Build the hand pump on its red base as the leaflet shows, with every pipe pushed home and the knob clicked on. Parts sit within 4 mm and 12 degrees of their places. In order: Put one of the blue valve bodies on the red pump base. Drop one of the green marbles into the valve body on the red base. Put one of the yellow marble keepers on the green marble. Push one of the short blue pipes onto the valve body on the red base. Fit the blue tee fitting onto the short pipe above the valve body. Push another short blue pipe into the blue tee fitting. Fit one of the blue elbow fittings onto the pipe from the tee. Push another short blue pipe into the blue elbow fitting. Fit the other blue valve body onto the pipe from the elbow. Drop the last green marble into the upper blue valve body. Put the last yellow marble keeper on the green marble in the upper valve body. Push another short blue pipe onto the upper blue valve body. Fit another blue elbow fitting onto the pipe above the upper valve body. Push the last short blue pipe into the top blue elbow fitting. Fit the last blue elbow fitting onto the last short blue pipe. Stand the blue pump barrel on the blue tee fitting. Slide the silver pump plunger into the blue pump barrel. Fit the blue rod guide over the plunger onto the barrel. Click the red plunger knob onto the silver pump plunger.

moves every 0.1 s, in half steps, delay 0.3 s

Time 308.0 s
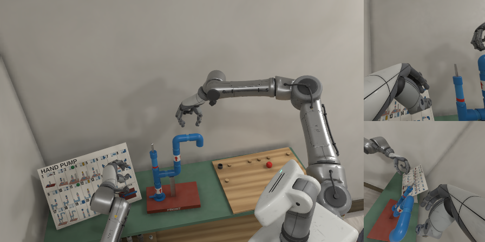C536 R501721546499600502402499518045t514520634i526581635m507582635r489544571e609664504 L424753507535565568536557426021t515468634i525430636m506431635r489456571e421752368

R595550529500518498500
R593548529500518500500
R591552529498518500500
R589554528498518500500e544520493
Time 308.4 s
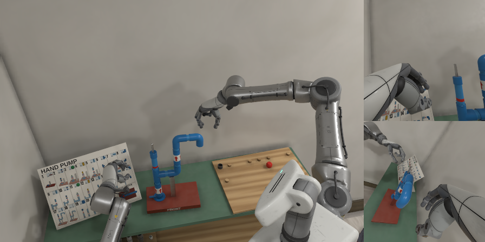C536 R519730552499600502405499530045t514520634i526581635m507582635r489544571e620666503 L424753507535565568536557426021t515468634i525430636m506431635r489456571e421752368

R589558526500518498500
R587556526500518498500
R587560526500516500500
R585562526500516500500
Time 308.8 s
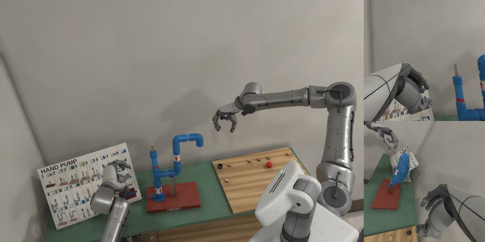C536 R540743560499600501410499544045t514520634i526581635m507582635r489544571e636672500 L424752507535565568536557426021t515468634i525430636m506431635r489456571e421752368

R585566524500514500500
R583566524500512498500e520520497
R581566526500510498500
R577568524502510500500
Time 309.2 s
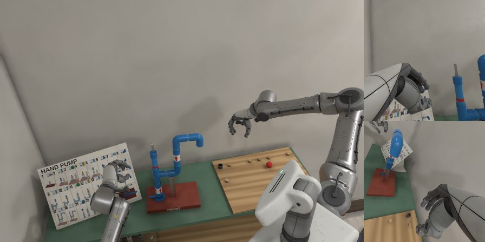C536 R558756566500600500416500555045t514520634i526581635m507582635r489544571e646678498 L425752507535565568536557426021t515468634i525430636m506431635r489456571e421752368

R575574522
R575576522
R571578522
R567580520
